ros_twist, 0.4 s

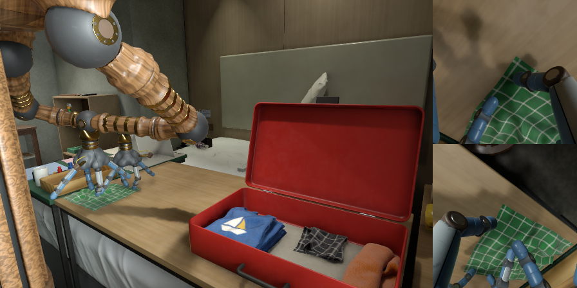R 297 288 89, 1 14 -99, 13 98 14, 40, tips 0 -30 179, 146 0 157, 0 30 179, -146 0 158. L 507 369 19, 0 2 -100, 2 -100 -2, 41, tips 0 31 179, 140 0 163, 0 -30 178, -146 0 157. Base. Camera -184 -768 502, 75 63 -23, 64 -77 -4

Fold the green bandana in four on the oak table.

right_twist: {linear: {x: -0.007, y: 0.066, z: -0.050}, angular: {x: -0.17, y: 0.02, z: 0.04}}
right_gripper: {position: 0.040}
right_thumb: {thumb_x: 0.000, thumb_y: 0.000, thumb_z: 0.000}
right_index: {index_x: 0.000, index_y: 0.000, index_z: 0.000}
right_middle: {middle_x: 0.000, middle_y: 0.000, middle_z: 0.000}
right_ring: {ring_x: 0.000, ring_y: 0.000, ring_z: 0.000}
left_twist: {linear: {x: -0.002, y: 0.001, z: 0.001}, angular: {x: -0.03, y: 0.00, z: 0.01}}
left_gripper: {position: 0.049}
left_thumb: {thumb_x: 0.000, thumb_y: -0.003, thumb_z: -0.002}
left_index: {index_x: 0.000, index_y: 0.000, index_z: 0.000}
left_middle: {middle_x: 0.000, middle_y: 0.000, middle_z: 0.000}
left_ring: {ring_x: 0.000, ring_y: 0.000, ring_z: 0.000}
cmd_vel: {linear: {x: 0.000, y: 0.000}, angular: {z: 0.000}}
